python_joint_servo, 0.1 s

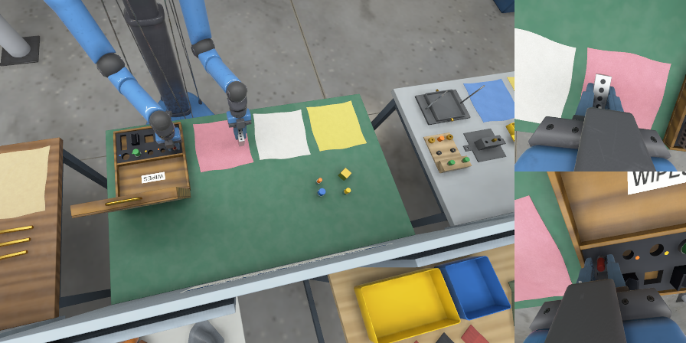R joints -31 22 74 0 -96 30, 501 36 54, 0 0 -100, 1 -100 0, 26. L joints 18 6 104 5 -91 -16, 524 334 110, 34 1 -94, 1 -100 0, 25. Torso joints 801. Base. Camera 1061 220 1166, -32 14 -94, 20 98 7
right.servo_j([-0.538, 0.383, 1.291, 0.001, -1.674, 0.528])
right.gripper.move(0.026)
left.servo_j([0.306, 0.101, 1.816, 0.096, -1.581, -0.275])
left.gripper.move(0.025)
torso.move(0.801)
base.move(0.000, 0.000, 0.000)

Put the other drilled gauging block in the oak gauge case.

right.servo_j([-0.538, 0.381, 1.376, 0.001, -1.757, 0.528])
left.servo_j([0.303, 0.096, 1.825, 0.095, -1.584, -0.271])
left.gripper.move(0.000)
